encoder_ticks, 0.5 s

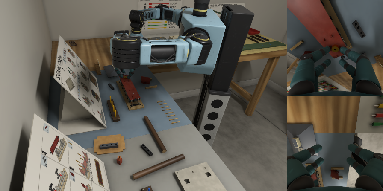R joints 79 58 -78 130 -93 96 44, 364 -178 100, 0 0 -100, -89 -46 0, 57, tips 19 -37 119, 19 36 119, -19 36 119, -19 -36 119. L joints 97 36 -103 117 -85 67 74, 383 35 71, -3 -23 -97, 100 -9 0, 22, tips 18 19 131, 19 -19 131, -19 -19 131, -19 19 131. Torso joints 680. Base. Camera 192 947 588, 8 -81 -58, -99 -13 4
2949,2712,1160,3529,992,3137,2546,57,19,-37,119,19,36,119,-19,36,119,-19,-36,119,3151,2460,877,3380,1080,2809,2887,22,18,19,131,19,-19,131,-19,-19,131,-19,19,131,680,0,0,2048

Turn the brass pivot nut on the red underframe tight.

2946,2712,1157,3529,986,3133,2545,57,19,-36,119,19,37,119,-19,37,119,-19,-37,119,3179,2422,847,3438,895,2857,3802,22,18,18,131,19,-19,131,-19,-19,131,-19,19,131,683,0,0,2048
